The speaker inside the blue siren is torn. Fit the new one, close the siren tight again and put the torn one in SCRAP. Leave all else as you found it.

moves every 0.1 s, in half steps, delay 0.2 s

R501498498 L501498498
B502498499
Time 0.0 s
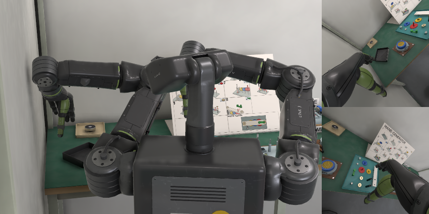C521 R523648639501600501508499600096t515488623i521606624m504606625r487607622l472604602e594617595 L433652611500600500492500400096t515512623i521394624m504394625r487393622l472396602e498617601

B509491498
B517482496
B526473494
B533466492
B539460490
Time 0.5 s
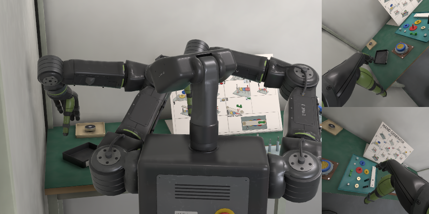C521 R531647644501600501509499600096t515488623i521606624m504606625r487607622l472604602e602617600 L441652617500600500491501400096t515512623i521394624m504394625r487393622l472396602e506617606

B542456489
B544453489
B545453489
B544454489
B542457489
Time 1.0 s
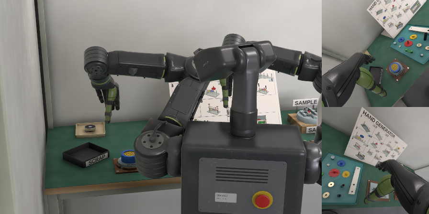C521 R559648663501600500513499599096t515488623i521606624m504606625r487607622l472604602e625617614 L468652639500600500487500401096t515512623i521394624m504394625r487393622l472396602e529617623

B537461491
B531468492
B523476494
B516484496
B508492498
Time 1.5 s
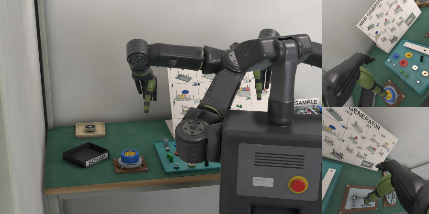C521 R588648679500600500516500599096t515488623i521606624m504606625r487607622l472604602e652617629 L495651659499600500484500401096t515512623i521394624m504394625r487393622l472396602e556617642

hold
hold
hold
hold
L504498501
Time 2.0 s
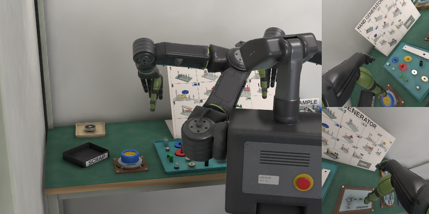C521 R590647681501600501517499599096t515488623i521606624m504606625r487607622l472604602e657617632 L498652661500600500483500401096t515512623i521394624m504394625r487393622l472396602e562617646

hold
hold
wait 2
R501498498 L501498498i501500500r500505501
Lm501500500r500528499l501515506
Li502500500m502500500r501560477l505546502
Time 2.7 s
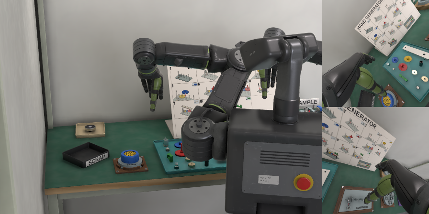C521 R591648681501600500517499599096t515488623i521606624m504606625r487607622l472604602e657617632 L498652662500600500483500401096t515512623i521394624m504394625r487393622l472396602e562617646

Lr502559452l507563478
Lr504535447l506548454
Ll504519457
Lr500500488l500501478
Lr500499497l501500496
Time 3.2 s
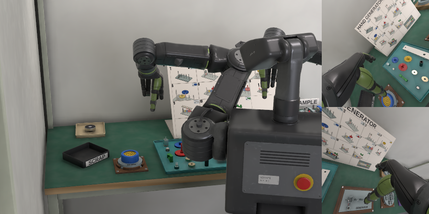C521 R591648682501600500517499599096t515488623i521606624m504606625r487607622l472604602e657617632 L498652662500600500483500401096t515512623i523394624m506394625r490460572l478463573e562617646

L500500497500510500500t500491501i501513501m500509500l501500497e488506509
L493506492500534500500t500488501m500512500e463504520
L486514489500558500500t500492501i500506500m500512500e446474509
L481522486500578497500t500495500i500502500m500505500e434440491
L480522483501592498500t500497500i500502500m500501500e428418473
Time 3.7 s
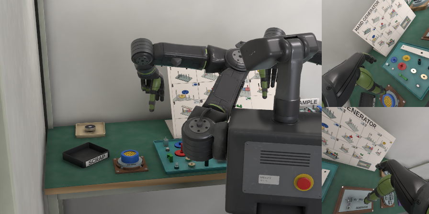C521 R591648681501600501517499599096t515488623i521606624m504606625r487607622l472604602e657617632 L498652661500600500472500404086t515505624i524405626m506401625r490460566l479462560e559618648

L480522483503596500500t500491501i500506501m500502500r500500499l500499499e424408458
L480522483502596501500t500497500i500501500r500501500l500499500e418410446
L482522484502596501500t500501500m500501500e414422441
L482522484502596501500t500503500r500500501l500500501e408436439
L482522484500596500500t500502500e406452442
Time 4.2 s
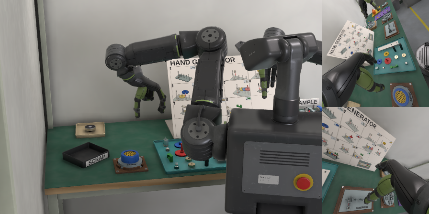C521 R591648681501600501517499599096t515488623i521606624m504606625r487607622l472604602e657617632 L492659658500600499411500454072t515496625i524410626m506408625r490460565l479461559e539597640

L480524483502596501500e425478464
L480524483502596501500e458502493
L480526483500596500500e483512512
L482526484500596500500e500512517
L480528483499596502500e518512519
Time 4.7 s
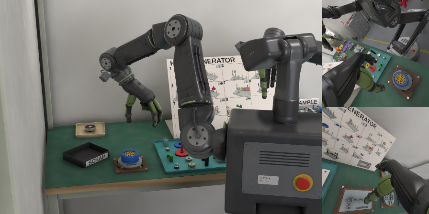C521 R591648681501600501517499599096t515488623i521606624m504606625r487607622l472604602e657617632 L486667654500600501413500549076t515499625i524408625m506408625r490460566l478461560e518588630

L479532482499596502500
L480534483500594500500
L480536483500594500500
L482534484502590501500e526488489
L485530486502574501500e518488486
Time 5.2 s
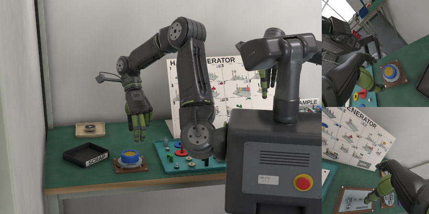C521 R591648682501600500517499599096t515488623i521606624m504606625r487607622l472604602e657617632 L480675650500600500474500597076t515499625i524408625m506408625r490460566l478461560e523590632

L491522488500550500500e512492491
L498510493499526502500e507498498
Le504498498
L501496498
hold
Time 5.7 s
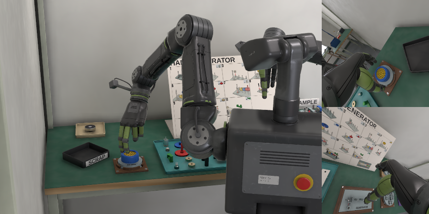C521 R591648681501600501517499599096t515488623i521606624m504606625r487607622l472604602e657617632 L477683648501600500532500595076t515499625i524408625m506408625r490460566l478461560e527587630

hold
hold
L501496496
L502496494
hold
hold
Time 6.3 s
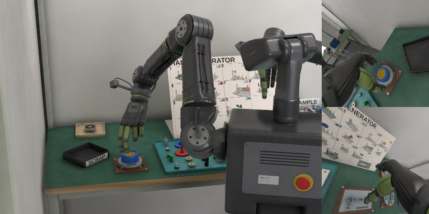C521 R591648682501600500517499599096t515488623i521606624m504606625r487607622l472604602e657617632 L477682647500600499532500595076t515499625i524408625m506408625r490460566l478461560e527587629

hold
L499512494m500501500
L499528492t500494500i500503500m500504500r500500499l501500499
L499536492t500497500m500502500l501500500
L501532496t500493500i500504500m500504500l500500499
L501526498t500501500i500501500m501500500l500501500
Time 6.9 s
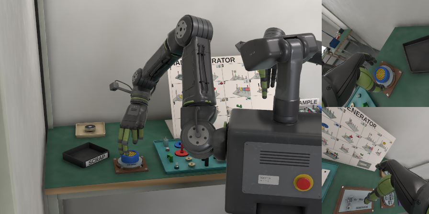C521 R591648682501600501517499599096t515488623i521606624m504606625r487607622l472604602e657617632 L476686646500600499532501595072t515496625i524409625m506410625r490460566l479461559e526589632

L501520498i500499500
L502510497i500499500m500499500r500500501
hold
L501498498
Ll500499500
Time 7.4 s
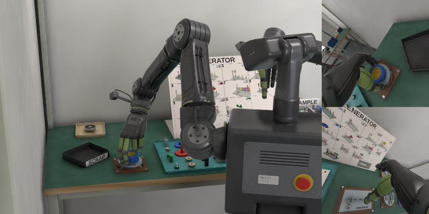C521 R591648682501600500517499599096t515488623i521606624m504606625r487607622l472604602e657617632 L476692646500600499532501595070t515496625i524410625m506411625r490460566l479462559e526591634

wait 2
Lt500490500i500512500m500512500
hold
Lt500490500i500511500m500512500
Lt500502500i500505500m500501500
Lt501490499i499505499m500505499r500500498l500500499
Lt502476496i499510498m500511497r500500497l500500497
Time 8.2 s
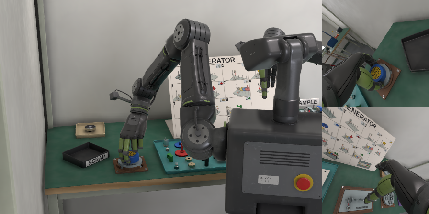C521 R591648682501600500517499599096t515488623i521606624m504606625r487607622l472604602e657617632 L476692646500600499532501595054t515490625i524422626m506421626r490460566l478461559e526591634

Lt502464492i498515497m500516495l501500497
Lt502466492i499516497r500500497
L501496498500492500500t502465491i498520496m500519494r500500497l501499498
L502496497500480500500l501499498
L501498498500466500500t502466492i498519497m500518495r500500497l500500498
L502498497500452500500t504468493i498517497l500500498
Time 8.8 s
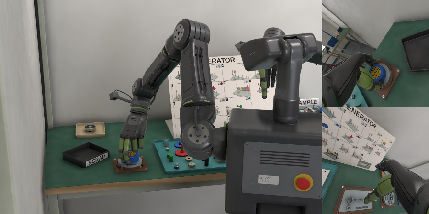C521 R591648682501600500517499599096t515488623i521606624m504606625r487607622l472604602e657617632 L476692646500600499528500596050t515487624i524422625m506422625r490460562l479460556e525592635

L504498498500432500500t507471494i497515498m499516496r500499497l500500498
L505498496500408500500t511474496i497512498m498514497r500499497l500499498e460526520
L504498498500392500500t512478496i497511498m498513497l500499498
L503498500500388500500t509480497i497510498m499512497r500499498
L498496499502388501500t503481497m500510497l500499499
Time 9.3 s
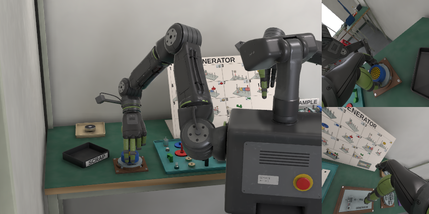C521 R591648681501600501517499599096t515488623i521606624m504606625r487607622l472604602e657617632 L476692646500600499477501597050t512487624i525423626m507422625r490459558l479460553e519596638

L500496497502388501500t501476496i498513498m500512497r500499499
L500496497501388498500t500472494i499516497m500514496r499499499
L500496497500388500500t501470494m500515496r499498499
L500496497500388500500e482482474
L500496497502388501500
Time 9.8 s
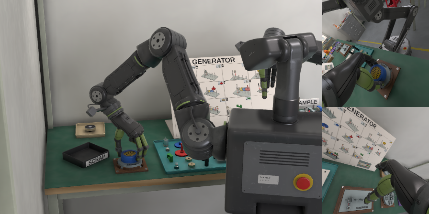C521 R591648682501600500517499599096t515488623i521606624m504606625r487607622l472604602e657617632 L477692646500600500405500531050t517488624i524422625m506422625r490458556l478458551e507598638

L500496497502388501500t502471494
L500496497499390502500
L500498497499390502500e532474484
L500498497499390502500t502472495m500514497
L500496497499390502500e552472484
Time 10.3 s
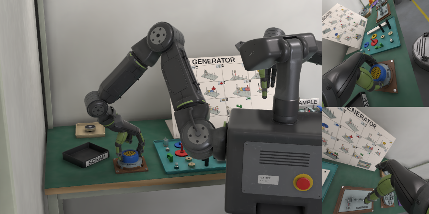C521 R591648682501600500517499599096t515488623i521606624m504606625r487607622l472604602e657617632 L477692647501600500432500427050t516487624i524422625m506422625r490457556l478458551e509592631

L501496496499388502500
L501498496499390502500t502473495i498514498m500514496e585490503
L501498496499390502500
L501498496499390502500t501474495e625524523
L502498497499390502500
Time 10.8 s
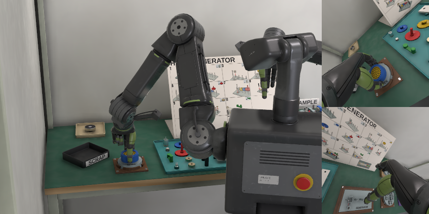C521 R591648682501600500517499599096t515488623i521606624m504606625r487607622l472604602e657617632 L476692647500600500517500402050t516487624i525422625m506422626r490457556l478458551e524587630

L502500497500394500500m500513496
L501498496500398500500
L500498497500406500500
L501498498499424502500
L501498498497444500500e452472477
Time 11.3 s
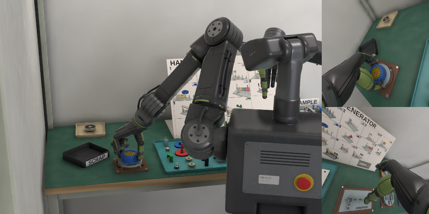C521 R591648682501600500517499599096t515488623i521606624m504606625r487607622l472604602e657617632 L476692647501600500592500461050t516487624i525422625m506422625r490457556l478458551e548590629

L501498498498470499500
hold
hold
L502498497500502500500t502476496i498513498m499513497
L501498496500506500500t501489499i499506499m500506499e497498498
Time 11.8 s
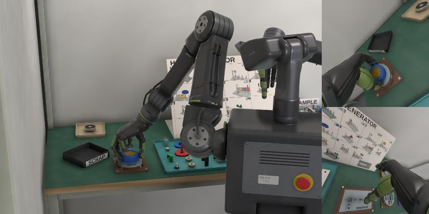C521 R591648682501600500517499599096t515488623i521606624m504606625r487607622l472604602e657617632 L476692647500600500600500503050t515487624i525422625m507422625r490457556l478458551e541584624

L500498497500522500500t500501500i500499500m500499500
L500498497500540500500t500502500i500497500m501497500
L502500497500562500500t499504500i500495500m500495500e555540536
L502498497500576500500t499504500i500493500m500494500r500501502l500501501e535538541
L501494498502588501500t499502500r500502506l501502505e477510520
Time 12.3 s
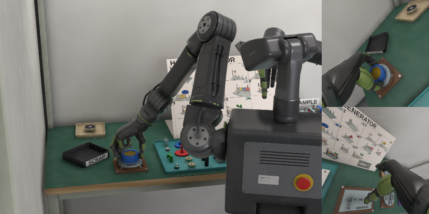C521 R591648681501600500517499599096t515488623i521606624m504606625r487607622l472604602e657617632 L476692647500600500599500487054t516490625i524421625m506421625r490457556l478458551e544586625

L500494500501594498500t499500500i499498500r500501504l500501503e411470486
L498496499501600498500r501503504l501501505e378458466
L500498500503604500500t500499500r500502504l501501504e375470467
L502498501502604501500t500499500e396492482
L502498501502604501500r500500502l500501502
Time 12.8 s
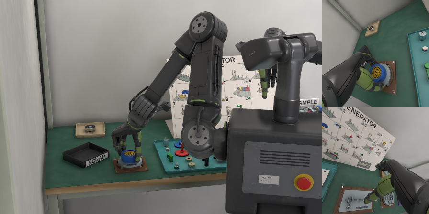C521 R591648681501600501517499599096t515488623i521606624m504606625r487607622l472604602e657617632 L476692646501600499559499419063t515493625i524415625m506415625r490459561l478460555e533585626

L504498498500604500500r500500502l500500501
L502498497501606498500l500500501
L502496497501604498500r500499501
L502498497500604500500r500499501e451524509
L503498500500604500500
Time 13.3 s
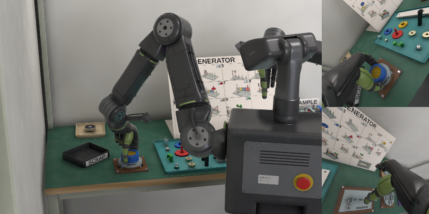C521 R591648682501600501517499599096t515488623i521606624m504606625r487607622l472604602e657617632 L476692647500600500457500410062t515492625i523415625m506415625r490461565l478461559e507587624

L503498500500604500500
L502498497500604500500
L502498497500602500500e492524524
L501498498500602500500
L501498498500604500500
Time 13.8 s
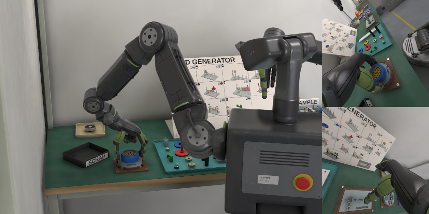C521 R591648682501600501517499599096t515488623i521606624m504606625r487607622l472604602e657617632 L476692647500600500403500475062t515492625i523415625m506415625r490460566l479461560e502593629

L502498497500604500500e522512524
L504498498500604500500
L502498497502604501500e555504526
L501498498500604503500e587508537
L504498498499604502500
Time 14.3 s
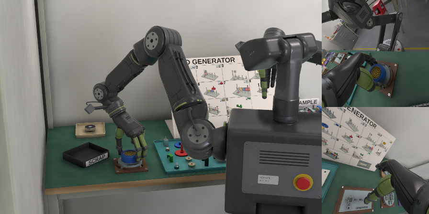C521 R591648682501600500517499599096t515488623i521606624m504606625r487607622l472604602e657617632 L476692646501600500425500566062t515492625i523415625m506415625r490460566l479461560e506596635

L504498498500606500500
L502498497501596498500
L500496497500574500500
L501496498500548500500
L503498500500522500500
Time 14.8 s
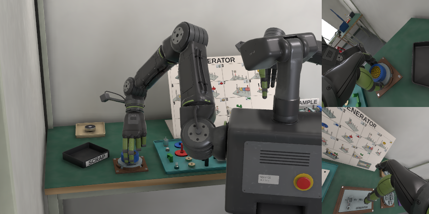C521 R591648682501600500517499599096t515488623i521606624m504606625r487607622l472604602e657617632 L477692646501600500517500599062t515492625i523415625m506415625r490460566l479461560e528593637

L501498498
hold
hold
Lt500490500i500510500m500511500
Lt500496500i500502500m500502500
Li500502500m500503500
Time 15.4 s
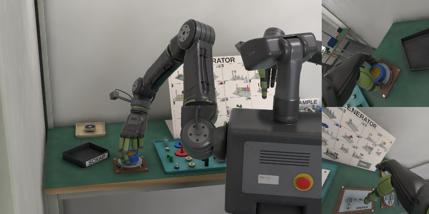C521 R591648682501600500517499599096t515488623i521606624m504606625r487607622l472604602e657617632 L476692647501600500532500595062t515492625i523415625m506415625r490460566l479461560e529593636

Lt500496500i500501500m500501500
Lt501489499i500506499m500506499r500500498l500500498
Lt501483498i499509499m500509498r500500497l501500497
L501498498502490501500t501483498i499509499
L501498498500470500500t501482497i499510499m500510498r500500497l501499497
L501498498500444500500r500500497
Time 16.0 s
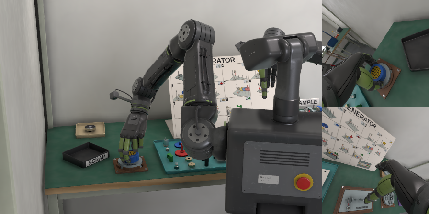C521 R591648682501600500517499599096t515488623i521606624m504606625r487607622l472604602e657617632 L476692647500600500529500596052t515487625i524420625m506420625r490460563l479461557e529593636

L500496497500416500500l500500498
L500496497500400500500r500500497l500500498e440522513
L500496497500396500500
L500498497500396500500r500499497l500499498
L500496497500396500500e444508491
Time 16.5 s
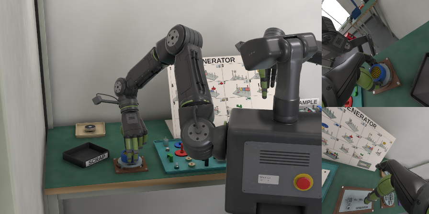C521 R591648682501600500517499599096t515488623i521606624m504606625r487607622l472604602e657617632 L476692646500600500456500590051t514487624i524420625m506421625r490460559l479460554e517598640

L500496497500396500500
L500496497500396500500t503482498r500499498l500499498
L501496496500394500500
L501496496502394501500e479482474
L501496496502396501500t504482497r499498499
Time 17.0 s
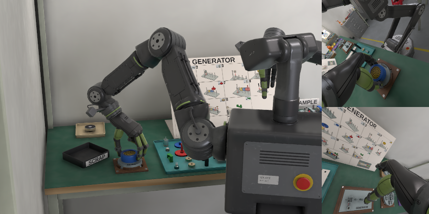C521 R591648682501600500517499599096t515488623i521606624m504606625r487607622l472604602e657617632 L476692646500600499401501514051t514487624i524420625m506420625r490459556l478459551e507598637

L501498496500394500500
L501498496499394502500
L502496494499394502500e528474483
L502496494499396502500
L502496494499396502500
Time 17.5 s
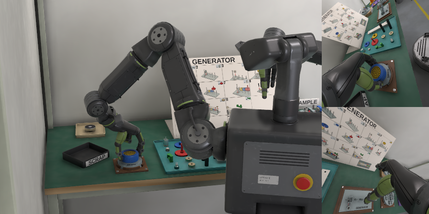C521 R591648682501600500517499599096t515488623i521606624m504606625r487607622l472604602e657617632 L476692646501600500433500426051t516486624i524420625m506420625r490457556l478458551e509592632

L502498494499396502500
L504498495499394502500e578490503
L504498495499394502500
L504498495499396502500t500482498e604502505
L504498498499396502500e588486476
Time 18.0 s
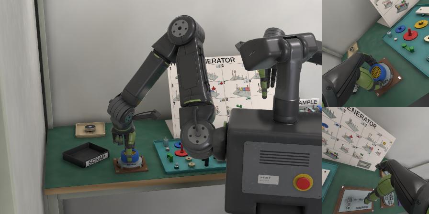C521 R591648682501600500517499599096t515488623i521606624m504606625r487607622l472604602e657617632 L476692646501600501523500403051t516486624i524420625m506421625r490457556l478458551e527589632

L504498498499396502500e568474459
L504498495498396499500
L505498496498396499500
L504498498497406500500
L504498498499424502500e500496493
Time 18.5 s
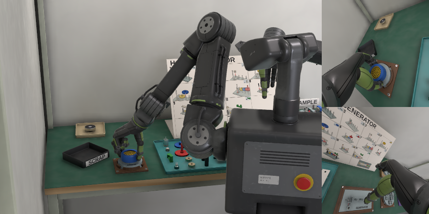C521 R591648681501600501517499599096t515488623i521606624m504606625r487607622l472604602e657617632 L476692646501600500589500455051t515486624i524420625m506420625r490457556l478458551e543586626

L504498498500450500500
L501498498500478500500
hold
hold
hold
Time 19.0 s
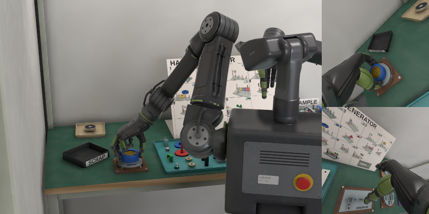C521 R591648681501600500517499599096t515488623i521606624m504606625r487607622l472604602e657617632 L477692646500600500600500503051t515486625i524420625m506420625r490457556l478458551e545585625

Lt501491499i499506500m500506499
L501498498500506500500t500499500i500501500m500501500
L501498498500522500500t500502500i500498500m500498500e500498497
L501498498500542500500t500504500i500496500m500496500
L502498497500568500500t499504500i500496500m500496500e522518517
L502498497500590500500m500497500e500514520
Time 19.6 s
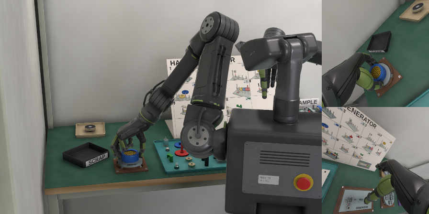C521 R591648682501600500517499599096t515488623i521606624m504606625r487607622l472604602e657617632 L477692646500600500600500496054t516488625i524418625m506419625r490457556l478458551e545585624

L500496500500600500500t500502500i500499500e437486498
L500496500501604498500r500502504l500501503e388464474
L498496499503606500500e374466461
L498496499503606500500r501503504l501503504
L500496500502604501500r500501505l501501504
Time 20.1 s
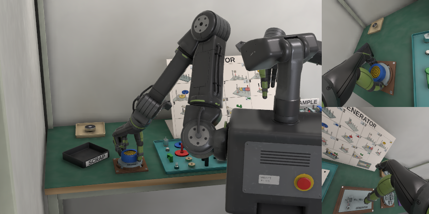C521 R591648682501600500517499599096t515488623i521606624m504606625r487607622l472604602e657617632 L477692646501600499559499419062t515492625i524415625m506415625r490458558l478459552e528582622

L502496501502604501500e423514500
L503498500500604500500r500500504l500500503
L502500497500604500500
L502498497500606500500r500500502l500500502
L502498497500604500500r500500502
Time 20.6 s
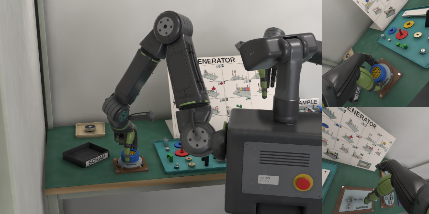C521 R591648682501600501517499599096t515488623i521606624m504606625r487607622l472604602e657617632 L477692647500600500466500406062t515492625i524415625m506415625r490460564l478461558e507585621

L501498498500604500500l501500501
L501498498498604499500
L503498500498604499500e484528525
L502498497500604500500
L502498497500604500500
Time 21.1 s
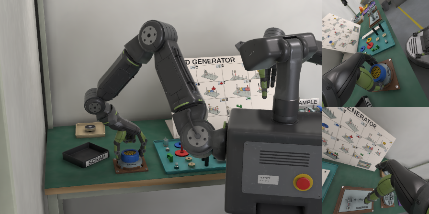C521 R591648681501600501517499599096t515488623i521606624m504606625r487607622l472604602e657617632 L477692646500600500406500466062t515492625i524415625m506415625r490460566l479461559e501591626

L502498497500602500500e515516526
L501498498500602500500
L501498498502604501500
L501498498502604501500e582512544
L502498497500606500500e602512544
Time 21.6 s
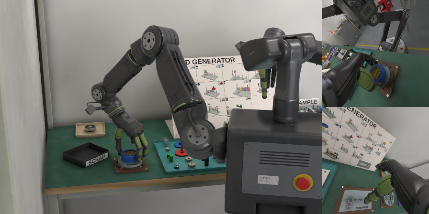C521 R591648682501600500517499599096t515488623i521606624m504606625r487607622l472604602e657617632 L476692646500600500419500558062t515492625i524415625m506415625r490460566l479461559e504595633

L504498498499606502500
L501498498500602500500
L500496497500584500500
L501496498500562500500
L503498500500536500500
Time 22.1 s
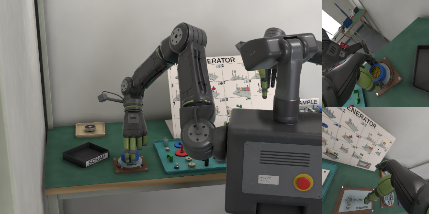C521 R591648682501600500517500599096t515488623i521606624m504606625r487607622l472604602e657617632 L477692647500600500502500600062t515492625i524415625m506415625r490460566l479461559e525595638

hold
hold
hold
Lt500496500i499505500m500505500
Lt500499500i499501500m500501500
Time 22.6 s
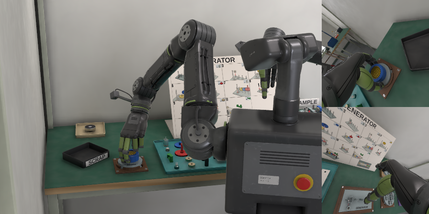C521 R591648682501600500517499599096t515488623i521606624m504606625r487607622l472604602e657617632 L477692647500600500532500595062t515492625i524415625m506415625r490460566l479461559e530593636

Lt500493500i499503500m500503500r500500499
Lt499496500i500505500m500505500r499500500
Lt499496500i500505500m500505500r499500500
Lt499500500i501500500m500501500
Lt500492499i500502500m500502499r500500499l500500499
Lt501485498i500505499m500505498r501500497l500500497
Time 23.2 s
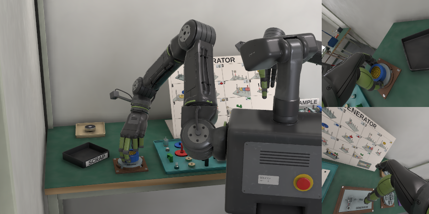C521 R591648682501600500517499599096t515488623i521606624m504606625r487607622l472604602e657617632 L477692646500600500531500595054t515488625i523419626m506420626r489460566l479461559e530593636

L501498498500498500500t501482497i499508499m500508498l501500497
L500496497500480500500r500500497e483502502
L500496497502458501500t501482497i499510499m500510498r500500497l501499498
L500498497500430500500l500500498
L501498498500408500500r500500497l500500498
L500496497500398500500t503482497r500500497l500500498e439520512
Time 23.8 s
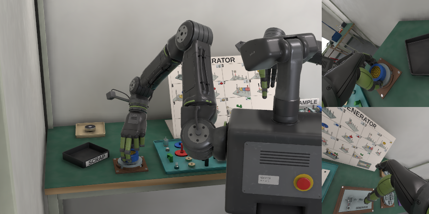C521 R591648682501600500517499599096t515488623i521606624m504606625r487607622l472604602e657617632 L476692647500600500517500599052t515486624i524419625m507420625r490460562l479461556e527594637

L500496497500394500500
L500496497500394500500r500499498l500499498
L500498497500394500500e448506489
L501496496500394500500
L501496496501394498500r500499498l500499499
